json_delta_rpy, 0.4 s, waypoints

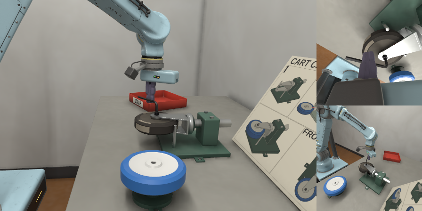R 496 214 126, 0 0 -100, 87 -50 0, 0. Base. Camera 405 -492 305, 15 95 -27, 99 -15 4

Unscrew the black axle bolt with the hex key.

{"arm": {"position": {"x": -25.8, "y": -76.6, "z": 1.7}, "rotation": {"roll": 0.5, "pitch": 0.1, "yaw": -4.2}}, "base": {"forward": 0.0, "left": 0.1, "turn_left": 0.0}}
